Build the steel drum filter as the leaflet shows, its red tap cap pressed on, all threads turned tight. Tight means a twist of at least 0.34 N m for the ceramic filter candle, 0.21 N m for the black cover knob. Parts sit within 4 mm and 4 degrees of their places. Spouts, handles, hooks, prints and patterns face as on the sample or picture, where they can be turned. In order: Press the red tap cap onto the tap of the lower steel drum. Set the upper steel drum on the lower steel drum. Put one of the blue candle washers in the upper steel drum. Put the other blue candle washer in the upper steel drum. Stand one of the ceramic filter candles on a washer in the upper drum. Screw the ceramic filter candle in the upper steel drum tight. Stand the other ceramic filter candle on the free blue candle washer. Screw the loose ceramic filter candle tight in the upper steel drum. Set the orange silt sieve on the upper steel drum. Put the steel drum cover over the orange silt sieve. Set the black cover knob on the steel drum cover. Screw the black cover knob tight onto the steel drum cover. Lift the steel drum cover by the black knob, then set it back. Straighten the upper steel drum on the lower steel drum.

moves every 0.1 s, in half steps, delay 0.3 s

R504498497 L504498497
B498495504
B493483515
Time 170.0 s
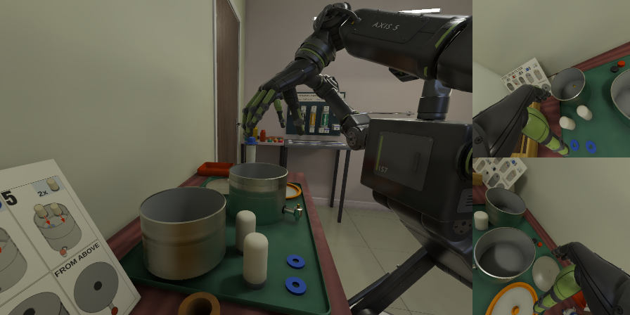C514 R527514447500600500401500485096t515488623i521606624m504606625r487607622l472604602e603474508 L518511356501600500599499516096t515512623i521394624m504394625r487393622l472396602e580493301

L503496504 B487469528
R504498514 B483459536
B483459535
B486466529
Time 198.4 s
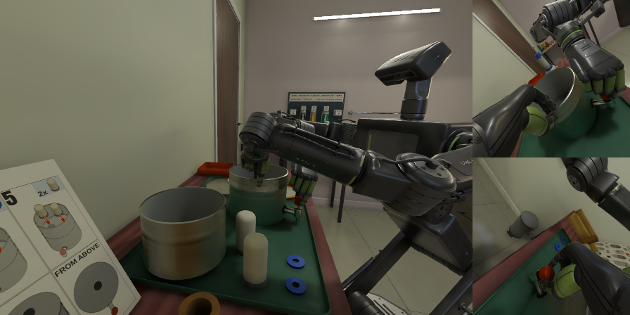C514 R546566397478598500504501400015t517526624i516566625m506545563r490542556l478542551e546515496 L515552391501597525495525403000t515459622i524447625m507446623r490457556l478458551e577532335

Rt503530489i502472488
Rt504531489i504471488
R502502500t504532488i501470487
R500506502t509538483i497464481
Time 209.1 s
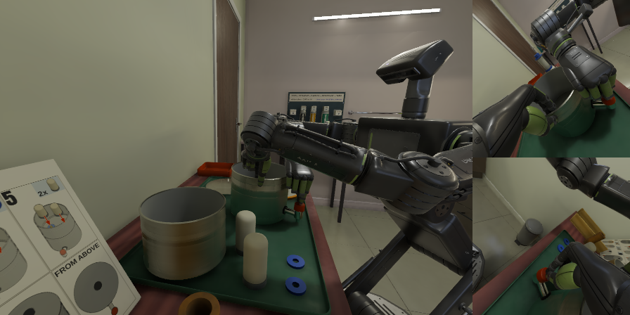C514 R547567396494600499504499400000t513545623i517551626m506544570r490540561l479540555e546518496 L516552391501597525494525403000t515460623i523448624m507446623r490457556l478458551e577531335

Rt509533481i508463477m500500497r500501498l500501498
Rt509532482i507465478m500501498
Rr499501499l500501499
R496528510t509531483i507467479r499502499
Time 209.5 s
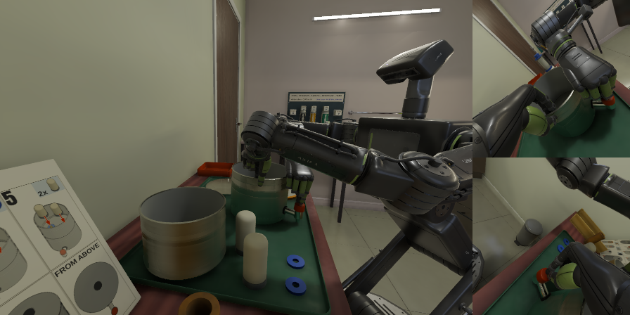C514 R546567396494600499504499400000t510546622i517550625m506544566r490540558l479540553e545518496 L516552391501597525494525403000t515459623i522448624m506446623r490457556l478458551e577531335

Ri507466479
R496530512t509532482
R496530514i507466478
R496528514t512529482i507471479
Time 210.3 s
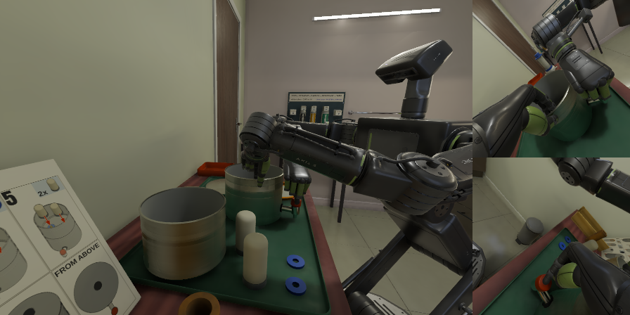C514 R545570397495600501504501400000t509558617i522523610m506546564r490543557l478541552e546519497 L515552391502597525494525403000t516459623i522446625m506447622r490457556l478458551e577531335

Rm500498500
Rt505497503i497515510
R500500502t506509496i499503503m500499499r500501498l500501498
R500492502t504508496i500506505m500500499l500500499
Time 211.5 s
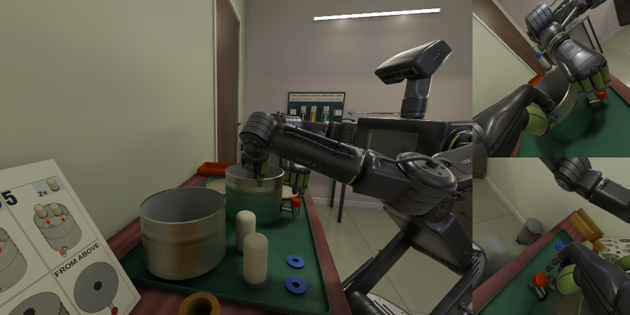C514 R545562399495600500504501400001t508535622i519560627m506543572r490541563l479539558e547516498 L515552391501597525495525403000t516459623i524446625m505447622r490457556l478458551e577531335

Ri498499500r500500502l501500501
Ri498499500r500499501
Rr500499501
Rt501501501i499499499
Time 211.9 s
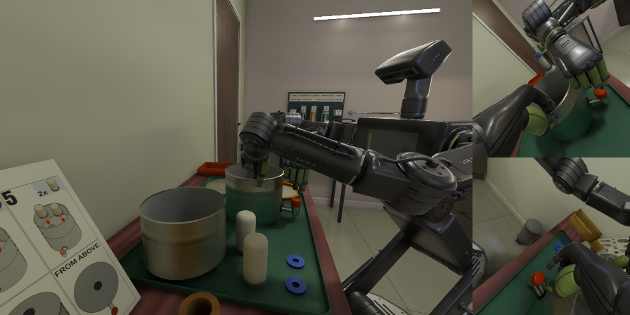C514 R545560400495600500504501400007t514531623i518563626m506544574r490541564l478539559e547515499 L515552391501597525495525403000t516459623i524446625m506447622r490457556l478458551e577531335

Rt505502501i499505500m500499501
Rt528514497i499521501m499502517r500499507l500499501
Rt546531485i500554492m497527545r499506531l499500516
Rt545547469i505568477m495579544r494546553l492520540
Rt521554458i509552476m497599515r494599529l483563537
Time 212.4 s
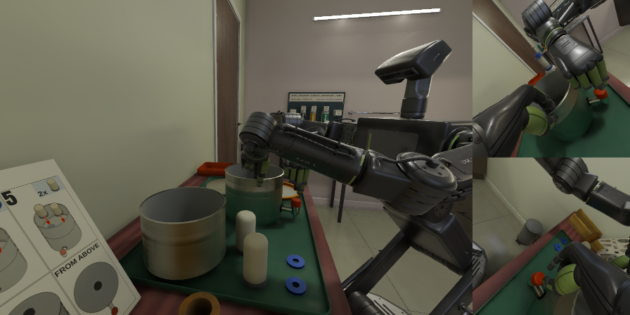C514 R545560400495600501504501400006t517533625i515564626m506543575r490540566l479539560e547515499 L515552391501597525495525403000t516459623i524446625m507447622r490457556l478458551e577531335

Rt497544463i509530478m501582482r497592504l480578511
Rt491524479i507512489r495554482l485560488
Rt494507495i503502499m502511490l494525485
Rt499492506i495477519m500481513r498496503l498505496
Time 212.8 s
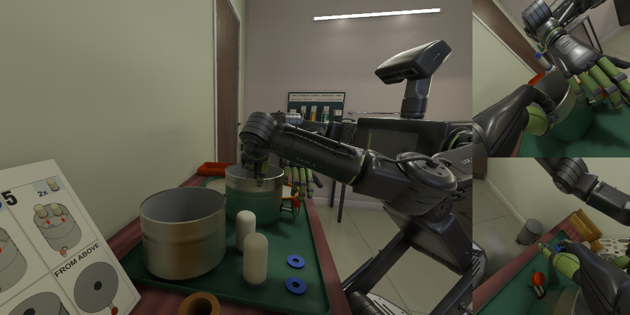C514 R545560400495600501504501400031t570586588i521634606m502630620r486609620l467577605e547515499 L515552391501597525495525403000t516459623i524446625m507447622r490457556l478458551e577531335

Rt493479513i491444529m499432520r501456516l503479512
Rt482466511i493420522m501401489r505413497l512442511
Rt470458501i497430506m502419459r507414460l519425480
Rt471464493m503460452r505449447l515445459
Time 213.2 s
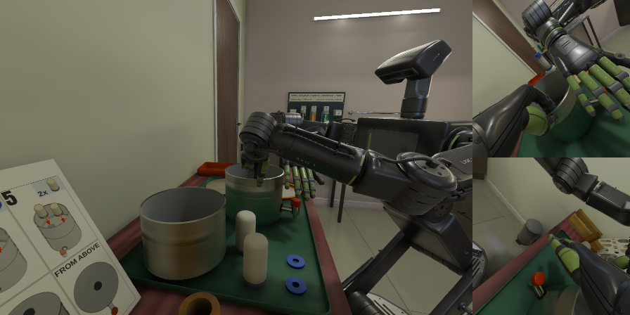C514 R545560400495600500504501400022t560597581i522629611m504640614r483634607l457618590e547515499 L515552391501597525495525403000t516459623i524446625m507447622r490457556l478458551e577531335

Rt479476492i501484496r502487464l510479462
Ri501495499
Rr500500497l501500495 Lt502468483m498515491
R502500500500498500500t498498499
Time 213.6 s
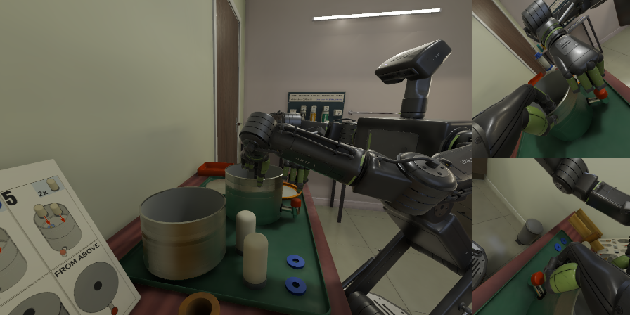C514 R545560400495600501504501400000t529552585i517550625m506545579r490540573l476539570e547515499 L515552391501597525495525403000t516459623i524446625m507447622r490457556l478458551e577531335

R502502500500494502500i499500500
R500506502500486504500i500501500 L502502500
R500510504500478504500e500506504
R498512506500474504500
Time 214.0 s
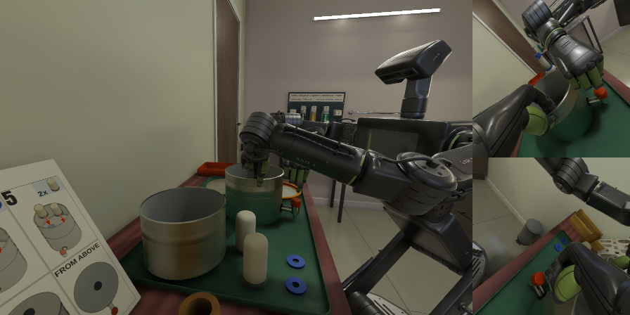C514 R545560400495600500505501400000t521545581i517547624m506544575r490540567l478539560e547516499 L515552391501597525495525403000t516459623i524446625m506447622r490457556l478458551e577531335

R498512506498474506500
R500512504498480504500 L502504500
R502514502500488502500
R500514500500494502500 L502506500
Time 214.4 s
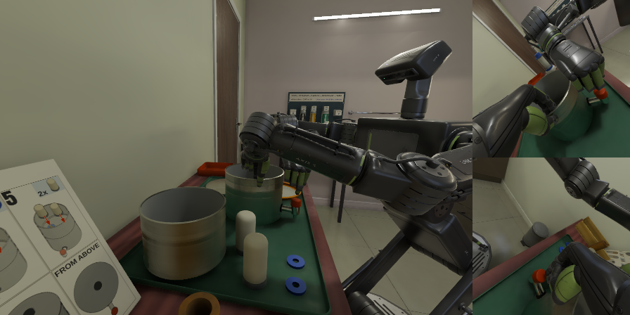C514 R545563401492600499521501402000t521544580i517548624m506544575r490540567l478539560e547517499 L515552391501597525495525403000t516459623i524446625m506447622r490457556l478458551e577531335

R500512500
R502508500
Ri499504501 L502508500
Ri499504501
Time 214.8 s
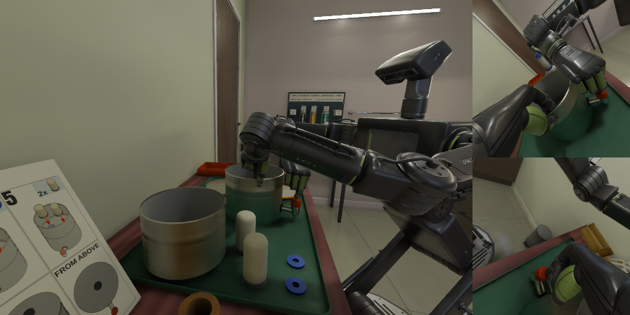C514 R544566402490600498529501404000t521544580i517548624m506544575r490540567l478539560e547520500 L515552391501597525495525403000t516459623i524446625m506447622r490457556l478458551e577531335

hold
Ri499505502
Ri500499500
Ri500498500
hold
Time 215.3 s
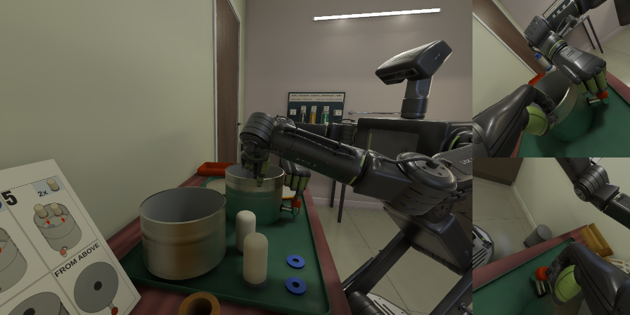C514 R545566402490599498529501404000t521544580i517549624m506544575r490540567l478539560e547521500 L515552391501597526495526403000t516459623i524446625m506447622r490457556l478458551e577531335

Ri500499500 Lt501468483m499515491
R500504500i500499499
R500508500
R502512500 L502508498
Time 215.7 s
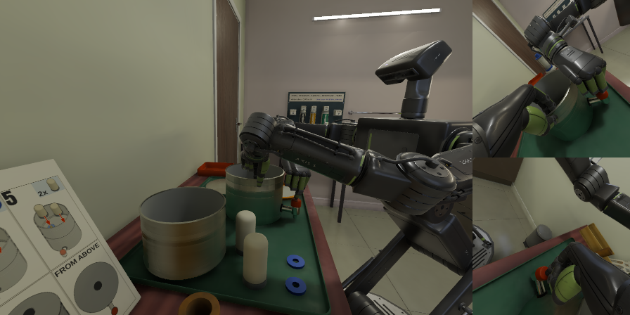C514 R545566402490599498529501404000t521544580i517548624m506544575r490540567l478539560e547521500 L515552391501597526495526403000t516459623i524446625m506447622r490457556l478458551e577531336

R502516502502500500500
R500520504
R500524504
R500528506i500502501
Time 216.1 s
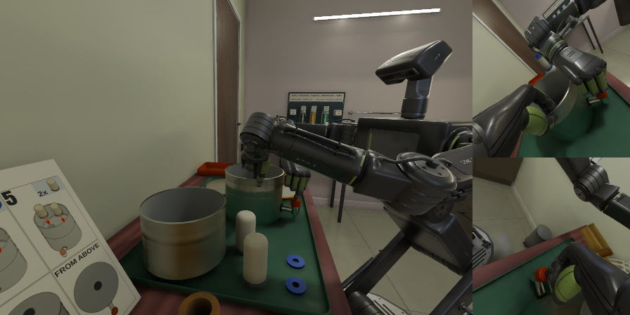C514 R544567401490599497529500404000t521544580i518545623m506544575r490540567l478539560e547521500 L515552391501597526495526403000t515459623i524446625m505447622r490457556l478458551e577531336

R498530508i499502501
R498530510i499502501
Ri500501501
Ri500501501
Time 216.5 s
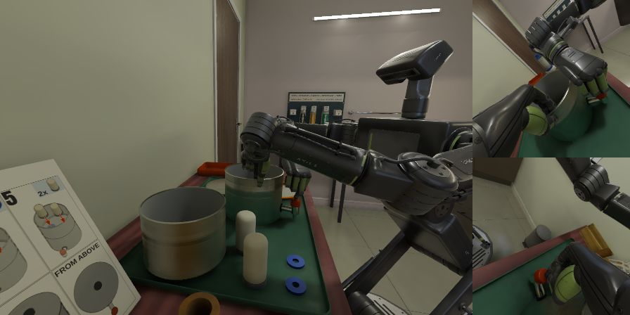C514 R545567401490599497529500404000t521544580i518542622m506544575r490540567l478539560e547521499 L515552391501597526495526403000t516459623i524446625m505447622r490457556l478458551e577531335

Ri500501501
hold
hold
R498530512
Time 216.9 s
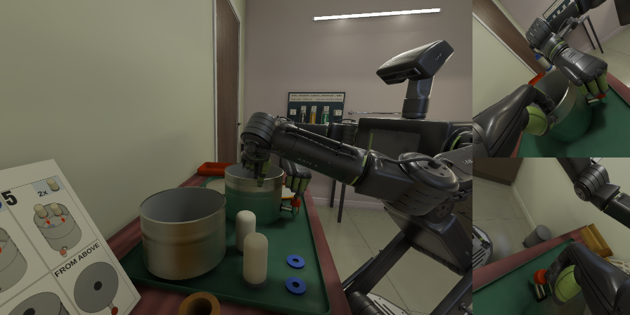C514 R545567401490599497529500404000t521544580i519539621m506544575r490540567l478539560e547522499 L515552391501597526495526403000t516459623i524446625m505447622r490457556l478458551e577531335

R498534512i499504502 Lt500468483i494523488m499514492
R498538512
R498538514
R496540514
Ri498506503
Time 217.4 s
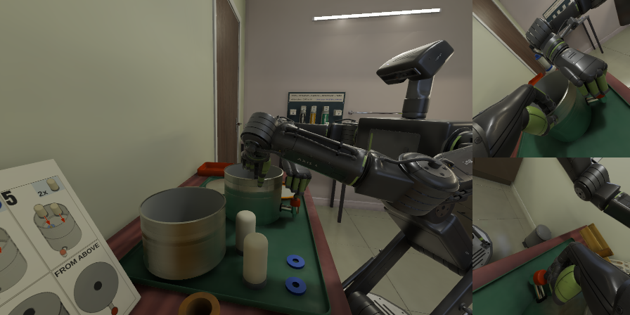C514 R545568400490599497529500404000t521544580i519538620m506544575r490540567l478539560e547522499 L515552391501597526495526403000t516459623i524446625m506448622r490457556l478458551e577531335

hold
R494540516
Ri498508503
Ri498509503
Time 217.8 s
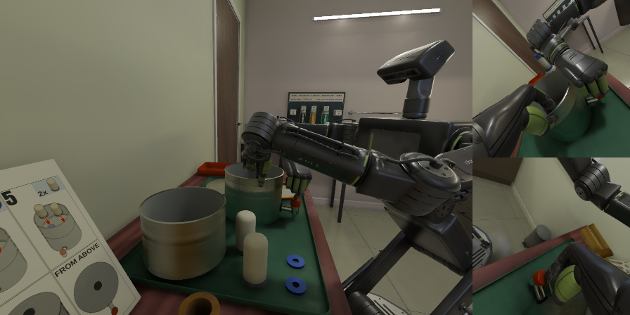C514 R545568400489599496529500404000t521544580i519537620m506544575r490540567l478539560e547522499 L516552390501597526495526403000t517459623i525446625m508448622r490457556l478458551e577531335

R494542512i498509503
R494544514i498508503
R494546514
R494548514
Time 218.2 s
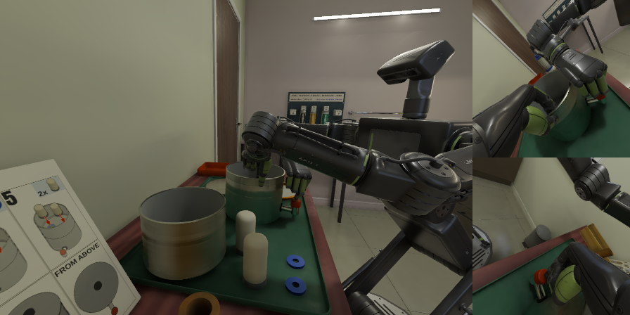C514 R545568401490599496529499404000t521544580i519540621m506544575r490540567l478539560e547522500 L516552391501597526495526404000t517459623i525446625m508448622r490457556l478458551e577531335

hold
hold
hold
R492540516i498507503
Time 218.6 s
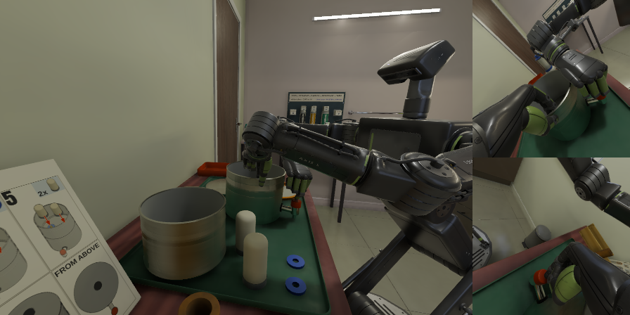C514 R545568400489599496529499404000t521544580i519540621m506544575r490540567l478539560e547522499 L516552391501597526494526404000t517459623i525446625m508447622r490457556l478458551e577531335

R494532516
R494522514
R496512512
R498504508
R504496506500504504500i499504502 L500506500
R508486504498510510500i499503501e506478512
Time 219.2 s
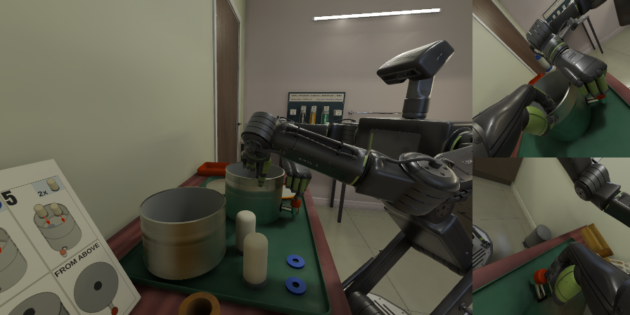C514 R545568401490599497529500404000t521544580i518541622m506544575r490540567l478539560e547522500 L515552391501597526495526404000t517459623i525446625m508448622r490457556l478458551e577531335

R512480504496514516500i499501500 L504504500
R512478502496512516500i500502501
R510484502496508510500i500499500 L504502500
Ri500499500
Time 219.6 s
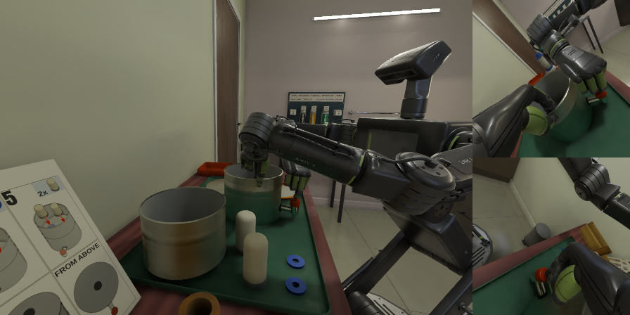C514 R545566402487599498526501403000t521544580i518546624m506544575r490540567l478539560e547520501 L515552391501597525495526403000t517459623i525446625m508447622r490457556l478458551e577531336

R504498500500502502500i500501500
Ri500502501
L504500498
hold
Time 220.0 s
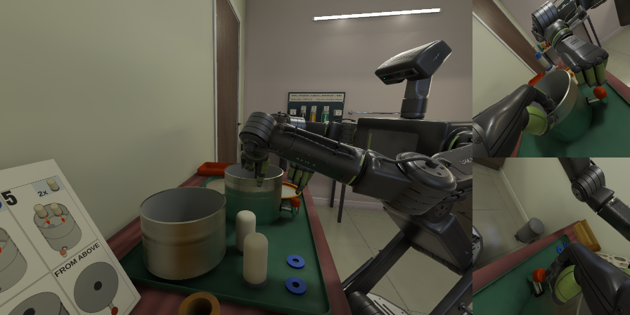C514 R546563403479598496520500402000t521544580i518546624m506544575r490540567l478539560e549517503 L515552391501597525495525403000t516459623i525446625m508447623r490457556l478458551e577531335

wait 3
Rt500500508i499509503
Rt498492529i497528504
Rt496468542i497546502
Rt495449534i499546499l501500500
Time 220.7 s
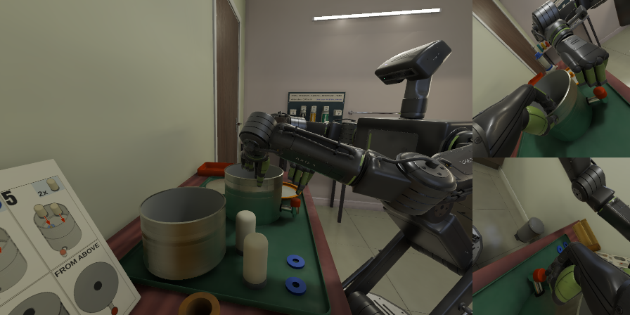C514 R546563403478598497519501402000t521544580i518547624m506544575r490540567l478539560e549516503 L515552391501597525495525403000t516459623i525446625m508447623r490457556l478458551e577531335

Rt496454515i500535495
Rt498471500
Lt500468483
hold
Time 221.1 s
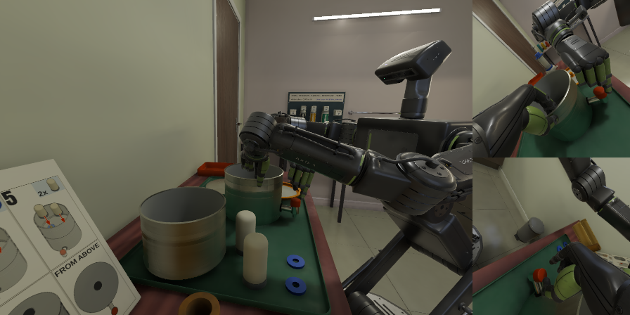C514 R546563403478598497519501402034t517517623i515588628m506544575r490540567l478539560e549516503 L515552391501597525495525403000t516459623i525446625m508447623r490457556l478458551e577531335

hold
Rt500510501i500495501
R502500498t500516501i500489501
R500502498t500515501i500487501
R500504498t500512500i500487500
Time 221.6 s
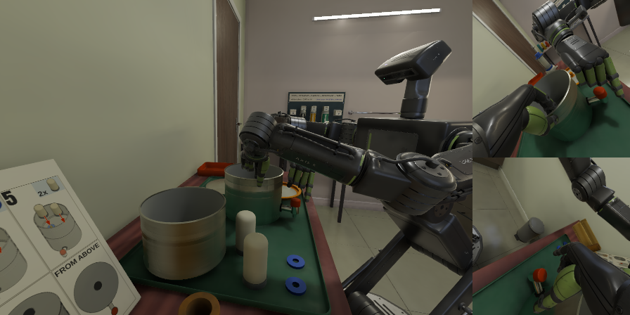C514 R546563403478598497519501402071t515488623i515605624m506544575r490540566l478539560e549516503 L515552391501597525495525403000t517459623i525446625m508447623r490457556l478458551e577531335

R502504500t500512500i500487500
R502504500t500513500i500487500
R502504498t500512500i500487500
R502506498t500502500i500497500m500500499r500500499l500500499
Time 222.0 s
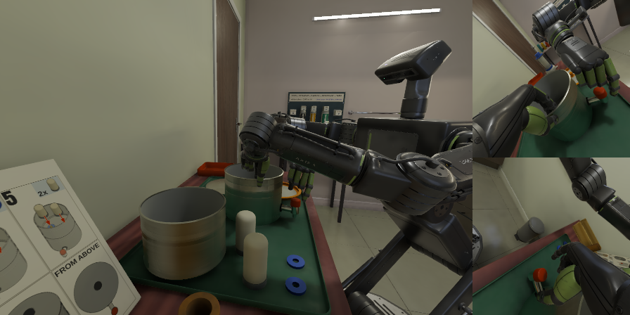C514 R546564403478598497519501402047t515505625i515591625m506544575r490540566l478539560e548517503 L515552391501597525495525403000t517459623i525446625m508447623r490457556l478458551e577531335

R502506498t500505499i500494499m500500497r500500497l501500497
R502506498t500502500i500497500m499500500r501500500l501500500
R502506498t500499500i500500501m500500501r500500501
R500506498t500503500i500497500m500500501r500500501l500501501
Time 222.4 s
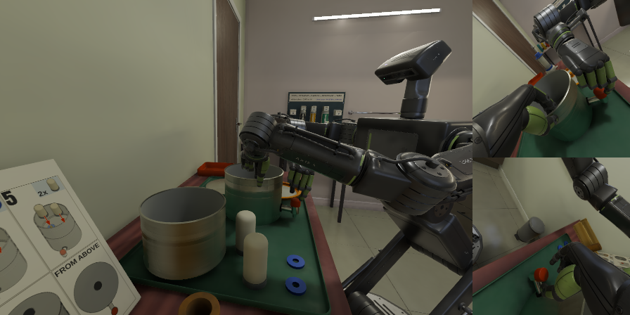C514 R546565403478598497519501402027t515518625i515576625m506544574r490540566l478539560e548518503 L515552391501597525495525403000t517459623i525446625m508447623r490457556l478458551e577531335

R500504498t500499500i499500500m500500501
R502504498t500505499i500495499m500500499
R502506498t500500501i500500501m500500501
R502506498t500500501i500500501
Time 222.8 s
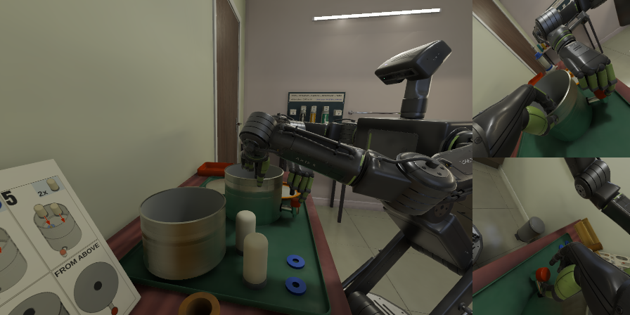C514 R545567403478598497519501402025t515519624i515575626m506543574r490540566l479539560e548518503 L515552391501597525495525403000t517459623i525446625m508447623r490457556l478458551e577531335

R502506500t500499500i500501500m500500501
R502506500 Lt501468483
R500506498
R500504498
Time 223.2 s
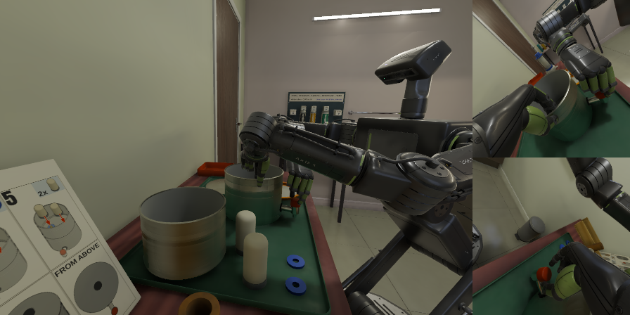C514 R545568402478598497519501402023t515521625i515573626m506543574r490540566l479540559e548519502 L515552391501597525495525403000t517459623i525446625m508447623r490457556l478458551e577531335

R502502498
R502502498
R502502498
R502502500
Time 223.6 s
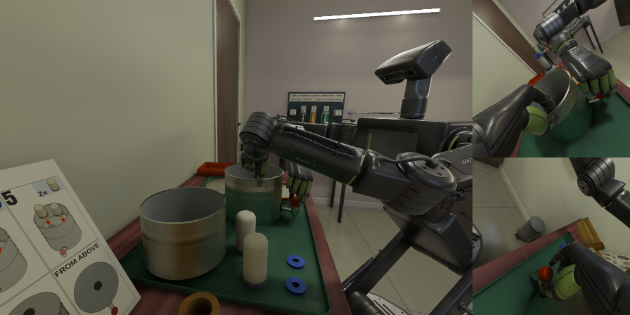C514 R545570402478598497519501402022t515521624i515573625m506543575r490540566l479540559e548520502 L515552391501597525495525403000t517459623i525446625m508447623r490457556l478458551e577531335

hold
hold
Rt500505500i500496500
hold
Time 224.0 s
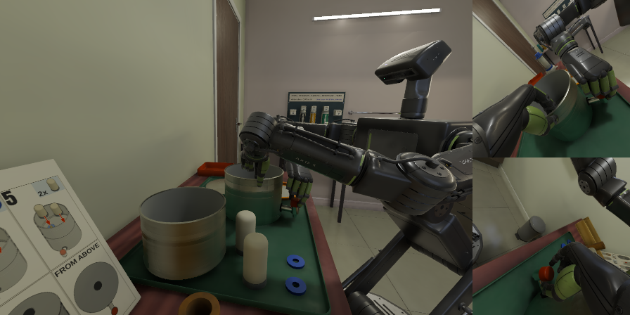C514 R545571402478598497519501402022t515521624i515573625m506543575r490540566l479540559e548521502 L515552391501597525495525403000t517459623i525446625m508447623r490457556l478458551e577531335

Ri500496500
Rt500501500i500496500
R502498498t500502499m500500499
Rt500506499i500494499m500500497r500500497l500500498
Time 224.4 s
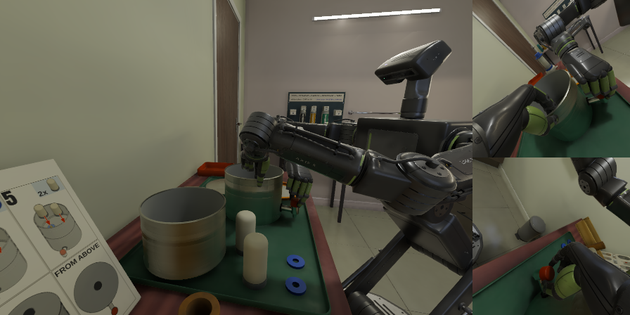C514 R545571402478598497519501402017t515524624i515570625m506543575r490540566l479540559e548521502 L515552391501597525495525403000t517459623i525446625m508447623r490457556l478458551e577531335

hold
Rt501508499i501494498m500500497r500500497l501500497
Ri501494499m500500497r500500497
Rt500508499m500500497r500500497l501501498
Rm500500497r500500497l500500498
Rm500500497l500500498
hold
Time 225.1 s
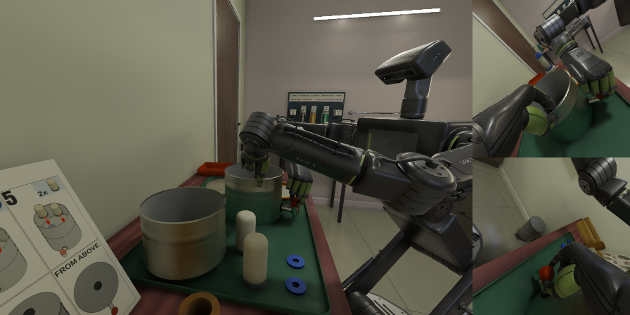C514 R545571402478598497519501402015t515525624i515568625m506543571r490540562l479540556e548521502 L515552391501597525495525403000t517459623i525446625m508447623r490457556l478458551e577531335

Ri501493498m500500497r500501498l500501498
hold
hold
Rm500501499r499502499
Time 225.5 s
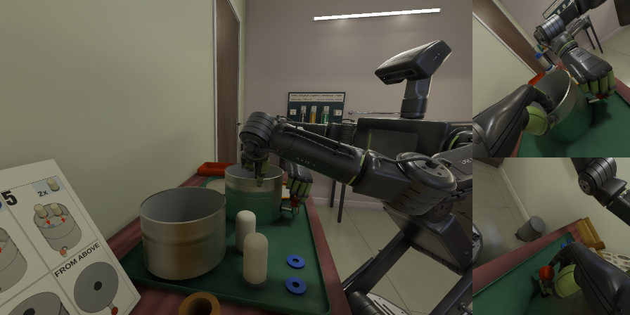C514 R545571402478598497519501402015t515526624i515568625m506543566r490540559l479540554e548521502 L515552391501597525495525403000t517459623i525446625m508447623r490457556l478458551e577531335

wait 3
R502496498
R502494498
R502490498
R502490498
R502490500
hold
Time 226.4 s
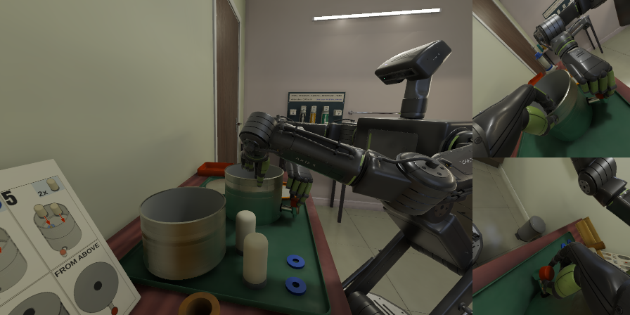C514 R545571402479598497519501402015t515526625i515568625m506544564r490542557l478541552e548520502 L515552391501597525495525403000t517459623i525446625m508447623r490457556l478458551e577531335

L504502500
R502494498
Rt500509498i500491498
R502496498t501515496i502485496
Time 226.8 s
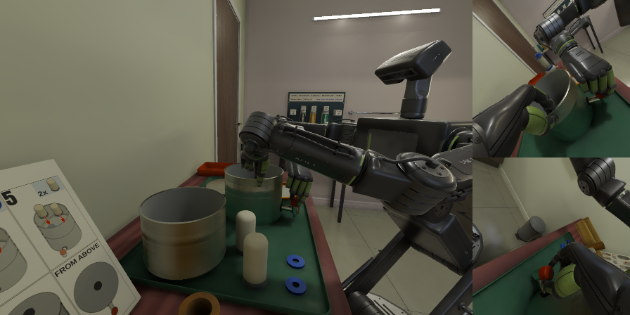C514 R545570402479598497519501402015t515526625i516568625m506544564r490542557l478541552e548520502 L515552391501597525495525403000t517459623i525446625m508447623r490457556l478458551e577531335

R502500500t501519494i502481494 Lt501475488i495517492m497512493
R502500500i503482495m500500499r500501499l500501499 Lt500491497i498506498m499504498
R502500500t501514496i502486496 Lt500501500i500499500m500499500
Rt500504499i501495499m500501500r500500499l501500500 L502500500t499503500i500497500m500497500
Rt500498500i500501500m500500501r500499501l500499501 L502500500t499505500i500495500m500495500
Rt500496500i500503500 Lt498513501i500487500m500487501r500500503l501502503
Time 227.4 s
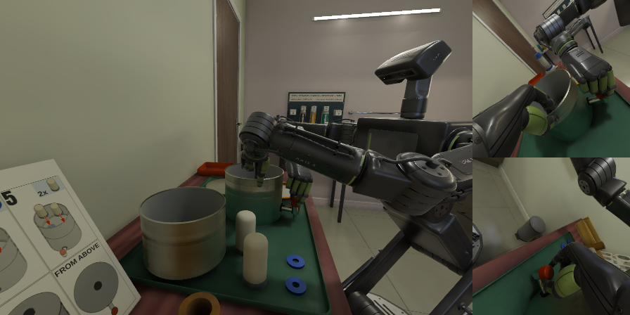C514 R545570402478598497519501402014t516527624i515568625m506544564r490542557l478541552e548521502 L515552391501597525495525403000t517460623i525446625m509447623r490457556l478458551e577531335

Rt500495500i500505500 Lt498513501i499488500m499489502r500501503l500501503
Rt499492500i500508500m500499504r500500503l500500502 Lt499508501i499493500m498492502r500502507l500501504
Rt499494500i499505500m500500506r500500504l500500503 Li499499500r500500504l500501502
Rm500500506r500499503l501499505 Lr500501503l501502504
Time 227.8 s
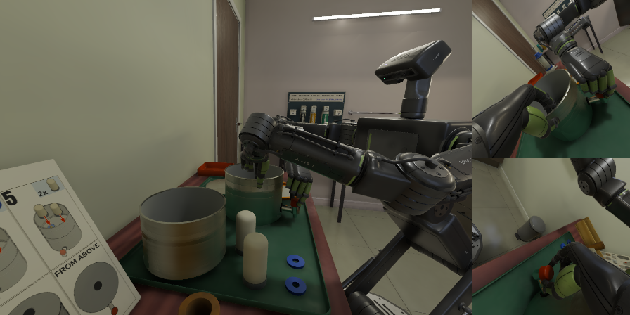C514 R545570402478598496519501402018t516524624i516570625m506545564r490542557l478541553e548521502 L515552391501597525495525403011t516466623i525439625m509441623r490458556l478458551e577531336

Rt500499500m500500506r500500502 Lm499500500r500500502
Rr500500502l501499503 Lr500500502l501501504
Rr500500502l501499502 L504496498r500500502l501500502
Rr500500502 Lr500500502
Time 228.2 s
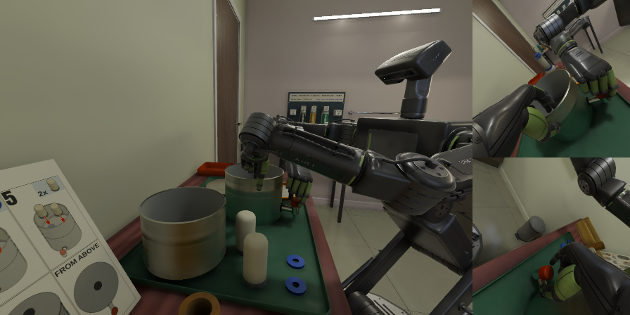C514 R545570402478598497519501402028t515517624i515576625m506544570r490541561l478540556e548521502 L515552391501597525494525403027t515474624i524433625m507433625r490459562l478460556e577531335

Rt500501500r500500502
Rm500500501r500500502 L502496500
Lr500501501
R502496498r500499501
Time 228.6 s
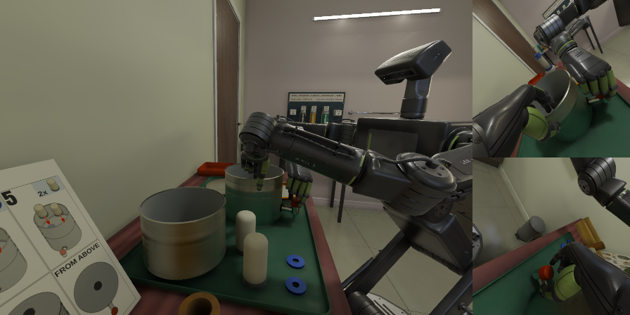C514 R545571402478598497519501402028t515517624i515576625m507544574r490541564l479539559e548521502 L515552391501597525494525403026t515474624i524433625m506433625r490459565l479461559e577531335

Rr500499501
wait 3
R504496500 L504494500
R504486500e500482500 L504484500e500486500
R502472500e500468500 L502470498e500472502
R502460500e500460500 L502458498e500460502
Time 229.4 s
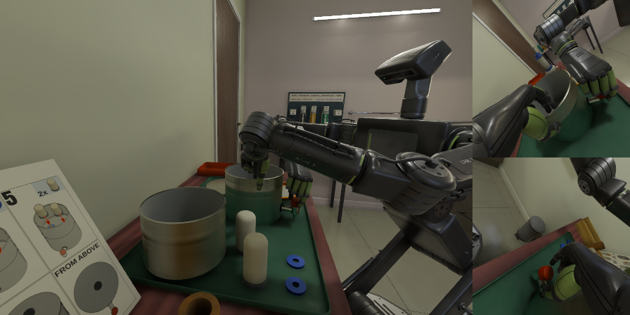C514 R545570402478598497519501402027t515518624i515576625m507544574r490540566l479539559e548520502 L515552391501597525494525403026t515474624i524433625m506433625r490460566l479461559e577531335

R502452500e500458498 L502452500e498456504
R502450498e498460498 L502450500e498456504
R502452498e500460498 L504454500e500458504
R502458500e500460498 L504458500e500460502
